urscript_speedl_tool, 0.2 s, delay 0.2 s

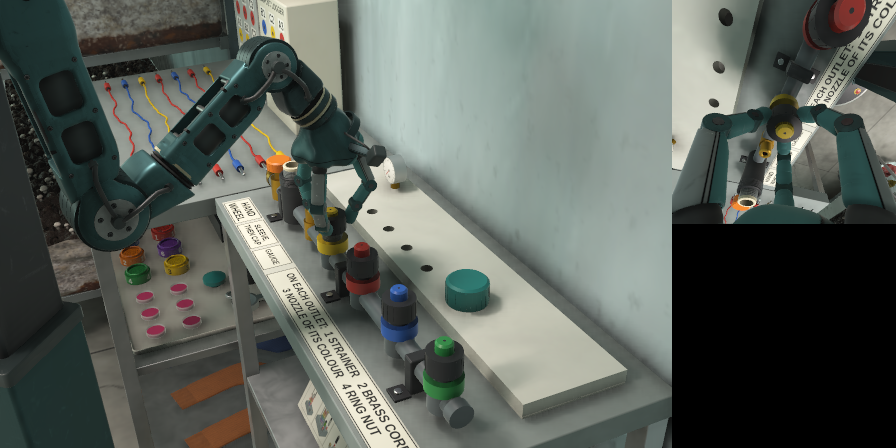R -33 513 947, 0 100 0, -97 0 -25, 34, tips 0 -25 151, 22 13 151, -22 12 151. Base. Camera 1468, -2 48 87, 100 5 0

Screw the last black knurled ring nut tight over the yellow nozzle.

speedl(in_tool([-0.004, 0.017, 0.003, 0.00, 0.00, 0.00]), a=5)
rq_move(223)
set_thumb([0.000, -0.029, 0.020])
set_index([0.039, 0.020, 0.034])
set_middle([-0.039, 0.020, 0.034])
set_base([0.000, 0.000, 0.00])
